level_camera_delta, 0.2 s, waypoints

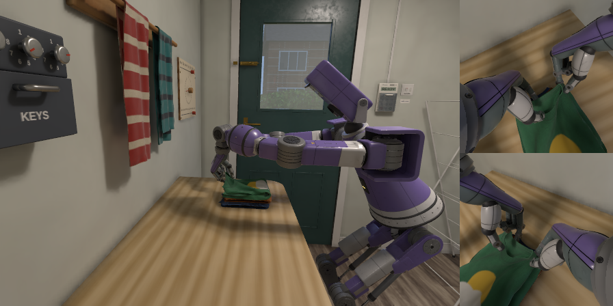R -8 357 1118, 54 74 -40, -84 42 -34, 0, tips 15 37 125, 17 51 126, 6 45 63, -10 43 56. L -2 346 1043, 55 82 17, 83 -55 -9, 15, tips 15 -26 124, 15 -67 125, 7 -43 74, -10 -41 66. Base. Camera 449, 0 21 98, 100 -2 0

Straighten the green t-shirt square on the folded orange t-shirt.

R500500500t501515495i502487495m500500501r500500500 L502499499500500500501t500500500i500499500m500500500r500500500
